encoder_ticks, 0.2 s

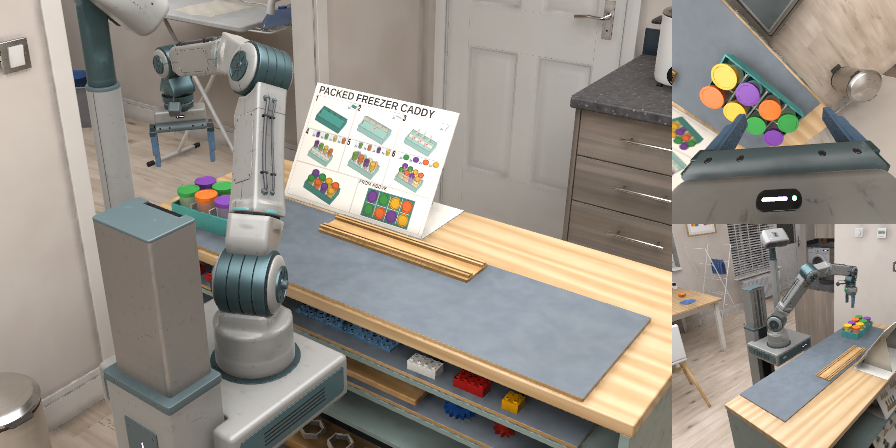R joints -26 32 51 84 -26 77 30, 329 461 195, 0 -1 -100, -76 65 -1, 110. Torso joints 490. Base. Camera -840 -948 910, 69 57 -44, 63 -78 -2
1751,2416,2633,3001,1753,2922,2391,110,490,0,0,2048

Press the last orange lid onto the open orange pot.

done
